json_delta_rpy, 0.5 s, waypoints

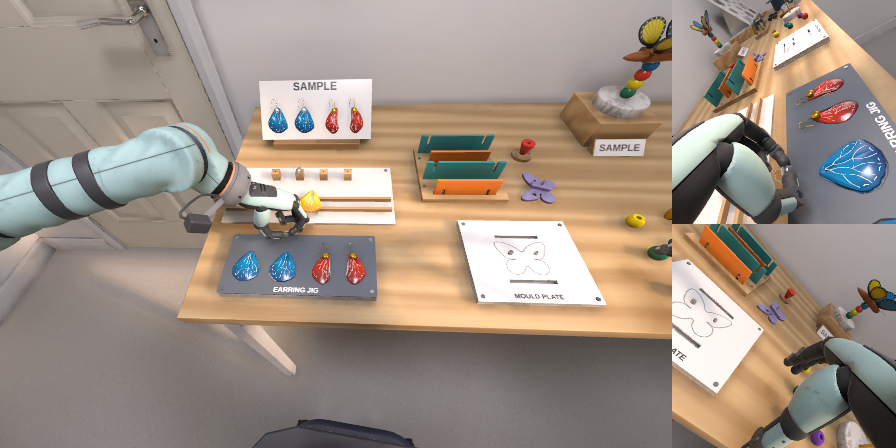R 419 -373 92, 0 0 -100, 100 0 0, 81, tips 13 -10 103, 18 89 104, 3 90 105. L 470 148 30, -17 -11 -98, -49 87 -1, 2, tips 15 -28 90, 15 -47 92, 5 -37 56. Base. Head 9 38. Camera 223 12 426, 58 12 -81, 14 -99 -4

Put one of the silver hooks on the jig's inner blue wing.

{"right": {"position": {"x": 0.0, "y": 0.2, "z": 0.1}, "rotation": {"roll": 0.0, "pitch": 0.1, "yaw": 0.0}}, "left": {"position": {"x": -18.0, "y": -0.3, "z": 2.9}, "rotation": {"roll": 6.9, "pitch": -11.2, "yaw": 12.4}, "grip": 0.00, "thumb": {"thumb_x": 0.6, "thumb_y": -1.1, "thumb_z": -1.0}, "index": {"index_x": 0.3, "index_y": 3.8, "index_z": -1.3}, "middle": {"middle_x": 0.0, "middle_y": -0.1, "middle_z": -0.2}}, "base": {"forward": 0.1, "left": -0.3, "turn_left": 0.0}, "head": {"pan": -0.1, "tilt": 0.0}}
